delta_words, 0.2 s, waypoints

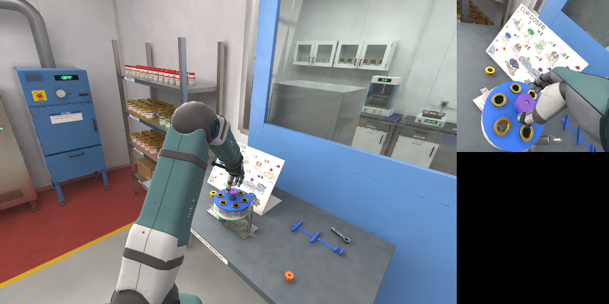R 47 540 837, -14 99 8, 50 0 86, 62, tips 15 8 124, 21 85 125, 4 85 125. Base. Camera 729, 2 40 92, 100 -5 0

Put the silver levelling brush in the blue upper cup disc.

R up 13 tipaway 0 close 1t500500500i500500500m499500500 B500500500
